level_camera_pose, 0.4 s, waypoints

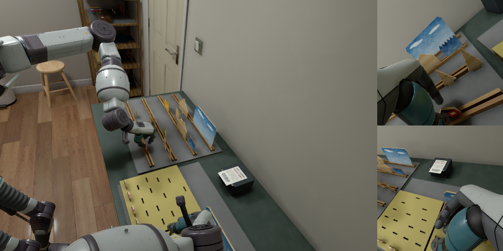R 30 652 344, -56 76 33, 77 34 53, 19, tips 21 38 153, 30 78 154, 6 78 154. L -144 809 855, 0 98 21, -83 12 -54, 8, tips 21 -38 153, 23 -79 155, 9 -54 93. Base. Camera 881, 6 62 78, 100 -9 0
R508663336444576533577534553019t500500500i500500500m500500500 L464702464500598521417512446008t500500500i500500500m500500500 B500500500

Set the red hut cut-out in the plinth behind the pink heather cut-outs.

R507663336443576533577534554019t500500501m500500501 L464704464500598521417512446009
